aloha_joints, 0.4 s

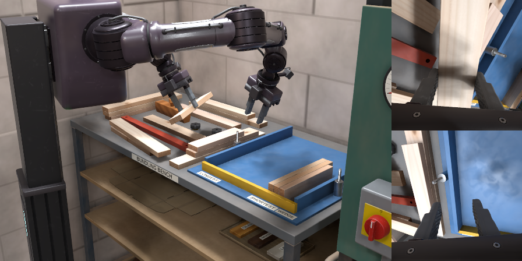R joints 98 27 -108 77 -64 27 -51, 552 -75 171, -10 34 -93, 25 -90 -36, 43. L joints 97 69 -114 131 -44 -14 5, 422 148 151, 33 -38 -86, 58 -64 51, 49. Torso joints 816. Base. Camera -248 -1330 685, 40 84 -36, 90 -43 -1
[1.689, 1.212, -1.989, 2.285, -0.769, -0.244, 0.091, 0.45, 1.710, 0.474, -1.889, 1.346, -1.118, 0.469, -0.898, 0.40, 0.816, 0.000, 0.000, 0.000]

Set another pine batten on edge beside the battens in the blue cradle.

[1.625, 1.103, -1.966, 2.048, -0.554, 0.076, -0.294, 0.36, 1.603, 0.448, -1.748, 1.329, -1.005, 0.561, -0.828, 0.40, 0.816, 0.000, 0.000, 0.000]
